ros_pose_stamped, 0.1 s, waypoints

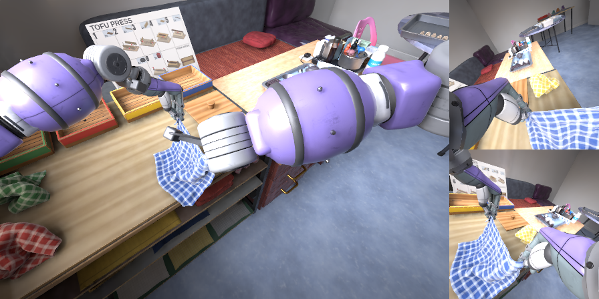R 469 25 160, 8 24 -97, 95 -32 0, 0, tips 11 52 122, 22 48 125, 3 53 129, -13 47 122. L 618 138 160, -10 -14 -98, -80 60 0, 0, tips 14 -47 123, 23 -50 126, 4 -44 124, -12 -47 122. Base. Head 0 50. Camera 172 0 541, 64 0 -77, 0 -100 0
right_pose: {position: {x: 0.4689, y: 0.0246, z: 0.1597}, orientation: {x: -0.806, y: -0.578, z: -0.105, w: 0.076}}
right_gripper: {position: 0.0000}
right_thumb: {thumb_x: 0.0115, thumb_y: 0.0518, thumb_z: 0.1223}
right_index: {index_x: 0.0218, index_y: 0.0482, index_z: 0.1249}
right_middle: {middle_x: 0.0029, middle_y: 0.0532, middle_z: 0.1287}
right_ring: {ring_x: -0.0126, ring_y: 0.0471, ring_z: 0.1219}
left_pose: {position: {x: 0.6183, y: 0.1383, z: 0.1601}, orientation: {x: 0.444, y: -0.892, z: 0.040, w: 0.077}}
left_gripper: {position: 0.0000}
left_thumb: {thumb_x: 0.0135, thumb_y: -0.0474, thumb_z: 0.1226}
left_index: {index_x: 0.0226, index_y: -0.0502, index_z: 0.1257}
left_middle: {middle_x: 0.0036, middle_y: -0.0442, middle_z: 0.1238}
left_ring: {ring_x: -0.0124, ring_y: -0.0473, ring_z: 0.1218}
base: {forward: 0.0000, left: 0.0000, turn_left: 0.000}
head: {pan: 0.002, tilt: 0.872}

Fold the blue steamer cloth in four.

right_pose: {position: {x: 0.4799, y: 0.0096, z: 0.1467}, orientation: {x: -0.809, y: -0.573, z: -0.124, w: 0.051}}
right_thumb: {thumb_x: 0.0205, thumb_y: 0.0865, thumb_z: 0.1004}
right_index: {index_x: 0.0176, index_y: 0.0229, index_z: 0.1112}
right_middle: {middle_x: 0.0059, middle_y: 0.0341, middle_z: 0.1177}
left_pose: {position: {x: 0.6304, y: 0.1233, z: 0.1471}, orientation: {x: 0.444, y: -0.892, z: 0.048, w: 0.074}}
left_thumb: {thumb_x: 0.0212, thumb_y: -0.0829, thumb_z: 0.0987}
left_index: {index_x: 0.0176, index_y: -0.0235, index_z: 0.1110}
left_middle: {middle_x: 0.0058, middle_y: -0.0343, middle_z: 0.1180}
left_ring: {ring_x: -0.0124, ring_y: -0.0480, ring_z: 0.1217}
base: {forward: 0.0004, left: -0.0002, turn_left: 0.000}
head: {pan: -0.011, tilt: 0.874}
